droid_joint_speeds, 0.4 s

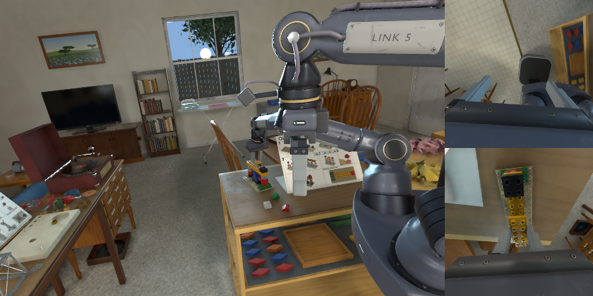R joints -7 71 -87 68 64 62 172, 565 -513 155, 16 -21 -96, 81 59 0, 31. L joints -1 -3 9 88 -19 98 8, 353 272 463, 0 0 -100, 0 -100 0, 110. Torso joints 577. Base. Camera 358 686 661, 29 -90 -33, -96 -27 -11

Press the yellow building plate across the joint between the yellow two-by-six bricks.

[0.05, 0.06, 0.07, 0.00, 0.04, -0.09, -0.02, 1.00, 0.00, 0.00, 0.00, 0.00, 0.00, 0.00, 0.00, 0.00, 0.000, 0.000, 0.000, 0.000]
